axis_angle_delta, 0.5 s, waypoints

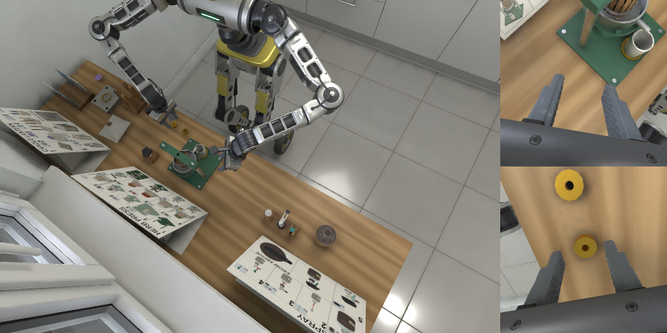R 399 -149 41, 0 0 -100, 100 -5 0, 46. L 484 214 152, 29 -49 -82, -87 -50 0, 44. Base. Camera 699 616 1128, -24 -29 -93, -51 85 -13

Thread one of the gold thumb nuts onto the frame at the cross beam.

right position: 0.3 -0.1 -2.4; rotation: 0.36 0.04 -0.93 0.2
left position: 0.0 0.0 0.1
base: 0.0 0.0 0.0
